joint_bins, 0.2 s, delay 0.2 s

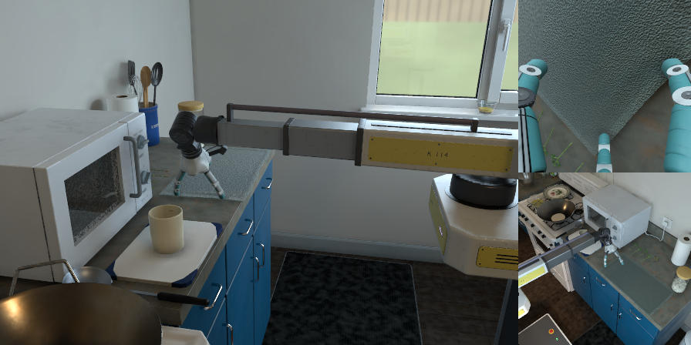R joints 4 159 159 -30 -88 -94, 807 -156 35, 1 -51 -86, -2 86 -51, 142, tips 0 -82 146, 72 41 147, -71 40 147. Torso joints 712. Camera 357 1161 598, 19 -92 -36, -98 -20 0

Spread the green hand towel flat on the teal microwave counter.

127 128 128 128 127 129 255 128 128 128 128 129 128 128 128 128 128
